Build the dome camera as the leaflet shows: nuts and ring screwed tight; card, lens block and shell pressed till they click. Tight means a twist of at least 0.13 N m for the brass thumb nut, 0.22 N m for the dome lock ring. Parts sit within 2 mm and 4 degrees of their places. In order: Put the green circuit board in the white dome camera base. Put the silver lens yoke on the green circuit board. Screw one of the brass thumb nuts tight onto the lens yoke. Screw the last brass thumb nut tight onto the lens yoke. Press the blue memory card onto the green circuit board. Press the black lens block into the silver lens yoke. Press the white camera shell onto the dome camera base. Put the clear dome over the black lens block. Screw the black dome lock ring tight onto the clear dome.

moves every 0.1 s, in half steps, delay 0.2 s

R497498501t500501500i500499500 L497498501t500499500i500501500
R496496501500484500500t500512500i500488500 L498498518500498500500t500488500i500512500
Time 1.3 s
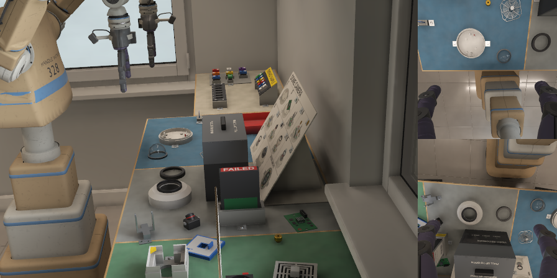C521 R435608643500600500495500600126t500426646i500574647e398530601 L446612725500600500505500400126t500575646i500426647e404536763

R496496501500460500500 L502496545500496500500
R493494502500432500500t500511499i500489499 L507496576500494500500t500489500i500511500
R493492502500414500500t500507499i500490499 L512496594500494500500t500493499i500510499
R492492499500406500500t500506500i500489500e486488506 L513496603500492500500t500494500i500511500
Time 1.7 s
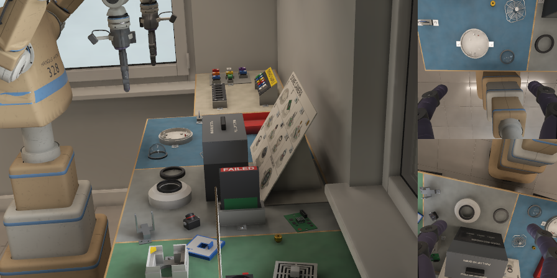C521 R435608642500600500476500597109t500437646i500563647e397530601 L447612730500600500507500400110t500564646i500437647e404536766

R492492498501402498500t500506500i500488500e491492503 L512494607500492500500t500495500i500511500
R492492499501400498500t500506500i500488500e498500499 L512494607500492500500t500494500i500512500
R492492498500402500500t500507500i500488500 L513496605500492500500t500493500i500512500
R492494498498400499500t500507500i500495500 L515496605501492498500t500492500i500512500
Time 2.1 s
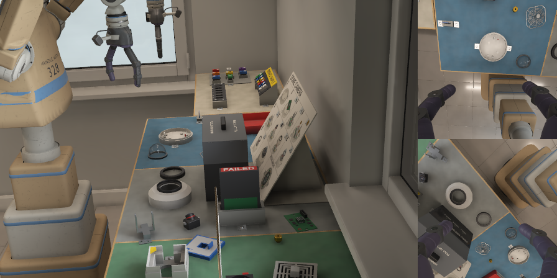C521 R434607642500600500421500561089t500444646i500550647e395528601 L450612752500600500512500401091t500557646i500449647e402535779

R492492498498400499500t500508500i500495500e503500499 L513494605503492499500t500492500i500512500
R492492498500412500500t500508500 L511494592502494501500t500492500i500512500
R494494498500432500500t500500501i500499500 L507496569502494501500t500492500i500512500
R494496498500458500500t500509500i500480497 L504498541t500492500i500512500
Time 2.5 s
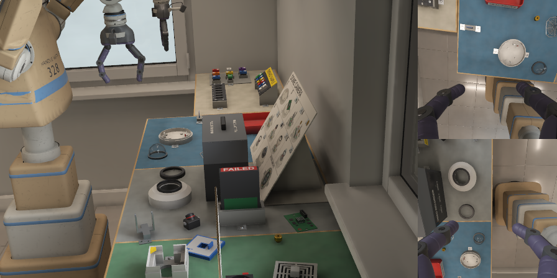C521 R432606642500600500400500496072t500453646i500542647e394528600 L453611773500600500518500402068t500547646i500462647e399536789

R494498498500482500500t500502500i500499500 L499496516t500489500i500505500
L497496503501500498500t500488500i500505500
Rt500500499 Lt500488500i500503500
Rt500501500 Lt500499500
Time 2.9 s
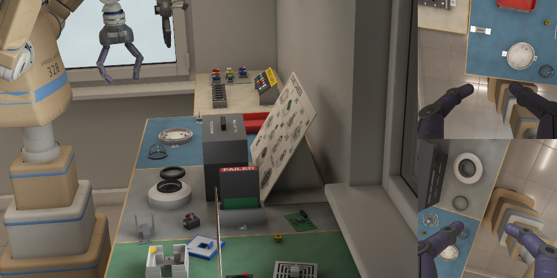C521 R432605641500600500405500470057t500459646i500533646e394528600 L454611781500600500520500402046t500536646i500474647e399536791

Lt500489497i500520494
Lt500495500i500501500
Lt500486496i500516494
R496496501 L495496496t500500501i500491502
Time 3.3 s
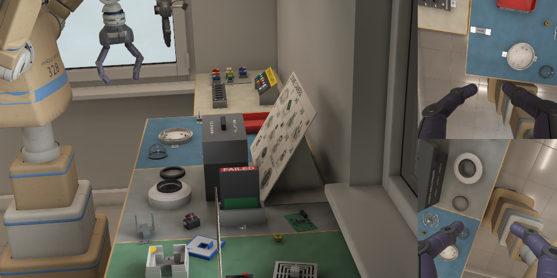C521 R432605641500600500405500470063t500459646i500540647e394528600 L454611781500600500520500402026t500526645i500483645e398536791

Lt500502501
hold
hold
hold
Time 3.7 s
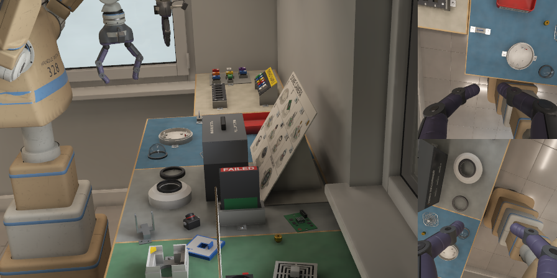C521 R432605642500600500405500470063t500460646i500540647e393528600 L454611780500600500520500402026t500523646i500480646e398536791

hold
B503496496
B507489491
B513482484
R501500492 B517475478
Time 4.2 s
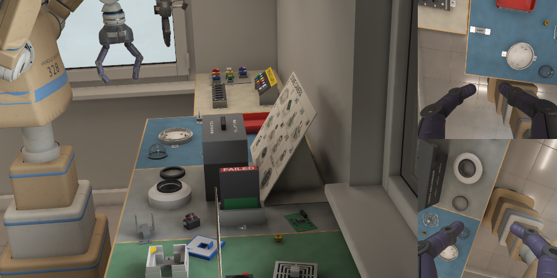C521 R432605641500600500404500471063t500460646i500540647e394528599 L454611780500600500519500402030t500524646i500477646e399536791

B522468472
B526462467
B530455461
B532451458
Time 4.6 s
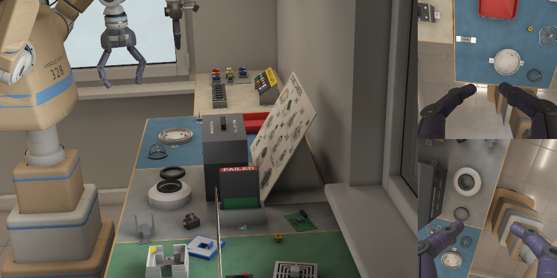C521 R436605626500600500403500476063t500460646i500540647e395528587 L466611764500600500513500401030t500524646i500477646e412536778

B536446454
B537443451
B538441449
B540438446
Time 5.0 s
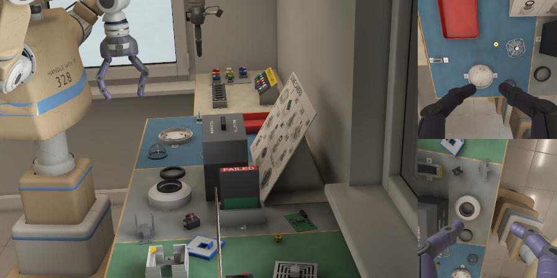C521 R440605597500600500401500488063t500460646i500540647e395528562 L487611729500600500501500400030t500524646i500477646e435536750

B541437446
B541437446
B539440448
B538442450
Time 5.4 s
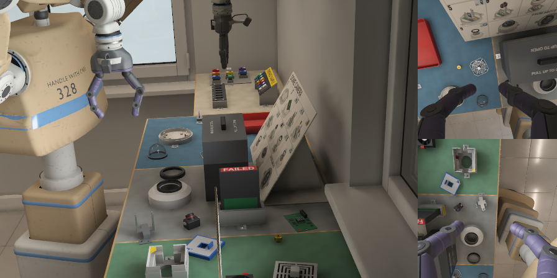C521 R441605559500600500400500503063t500460646i500540647e391528532 L508611683500600500486500401030t500524646i500477646e459536711

B536445453
R496496505 B534448455
B531453459
B527460465
